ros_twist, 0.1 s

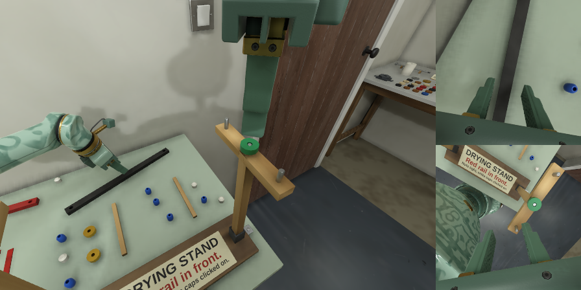R 332 -53 1241, 0 -1 -100, 95 -32 0, 40. L 620 301 861, 25 -25 -94, -72 -70 -1, 41. Base. Head -3 41. Camera 166 -4 1342, 75 -4 -66, -5 -100 0

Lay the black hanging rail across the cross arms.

right_twist: {linear: {x: 0.000, y: 0.000, z: 0.000}, angular: {x: 0.00, y: 0.00, z: 0.00}}
right_gripper: {position: 0.040}
left_twist: {linear: {x: -0.024, y: 0.033, z: -0.107}, angular: {x: 0.00, y: 0.00, z: 0.00}}
left_gripper: {position: 0.041}
cmd_vel: {linear: {x: 0.000, y: 0.000}, angular: {z: 0.00}}
head: {pan: 0.00, tilt: 0.00}
